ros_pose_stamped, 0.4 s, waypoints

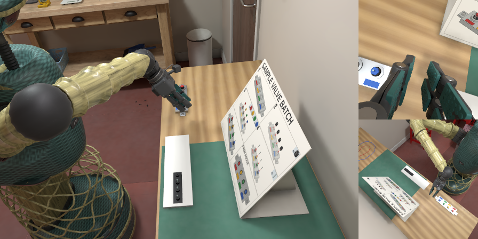R 647 59 90, 52 12 -84, 22 -98 0, 23. Base. Camera 839 -838 766, -18 75 -64, 98 15 -10
pose: {position: {x: 0.6472, y: 0.0587, z: 0.0899}, orientation: {x: -0.955, y: -0.104, z: -0.277, w: 0.031}}
gripper: {position: 0.0230}
base: {forward: 0.0000, left: 0.0000, turn_left: 0.000}

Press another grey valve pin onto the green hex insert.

pose: {position: {x: 0.6610, y: -0.0851, z: 0.0888}, orientation: {x: -0.958, y: -0.074, z: -0.276, w: 0.021}}
base: {forward: -0.0002, left: 0.0000, turn_left: 0.000}
